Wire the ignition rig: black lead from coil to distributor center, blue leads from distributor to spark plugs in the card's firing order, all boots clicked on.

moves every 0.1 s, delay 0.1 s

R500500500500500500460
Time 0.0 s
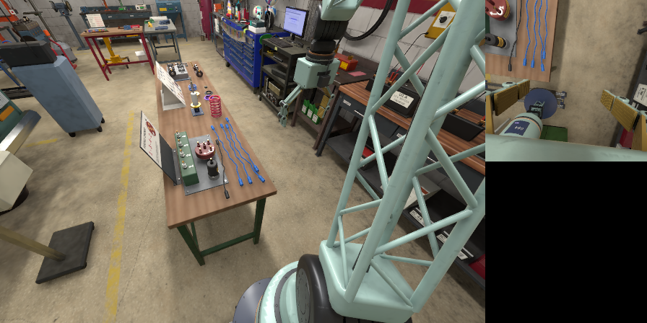C546 R564606416500600500593500536176e552449324

R497502502500500500460
R493504504501500500460
R485509509503499500500
R477515514506499499460
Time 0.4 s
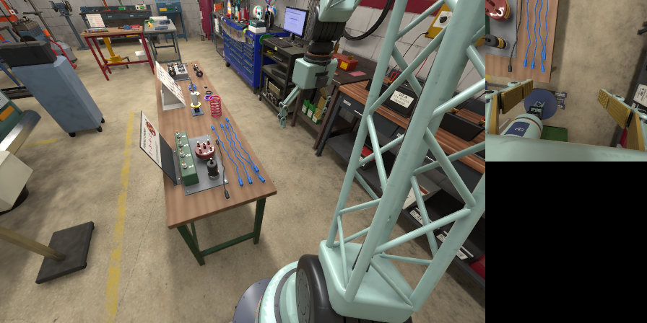C546 R562607417500600501593500536158e552449324

R467521520509499499460
R459525524511499500460
R456527526513499501460
R454529527513500502460
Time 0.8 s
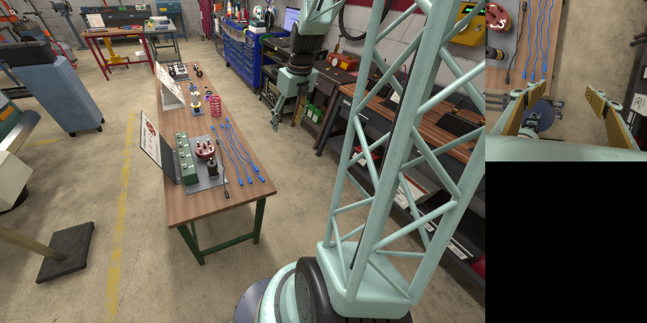C546 R548616426502599512593494537100e546451329

R454528528513500503460
R454528528513500504460
R455529528513500505466
R455529527513500506500
